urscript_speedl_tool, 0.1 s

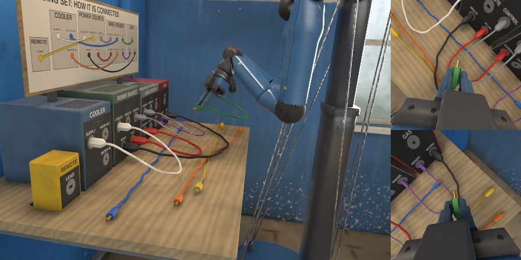R 85 225 1546, -35 86 36, 71 0 71, 19. L 37 225 1195, -52 82 -23, -46 -5 88, 19. Base. Camera 427, 1 26 97, 100 -5 0

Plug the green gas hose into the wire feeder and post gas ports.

speedl(in_tool([0.086, -0.034, 0.081, 0.20, -0.03, -0.38]), a=5) # right
rq_move(254) # right
speedl(in_tool([-0.023, 0.226, 0.021, -0.25, -0.04, 0.43]), a=5) # left
rq_move(254) # left
set_base([0.000, 0.000, 0.00])
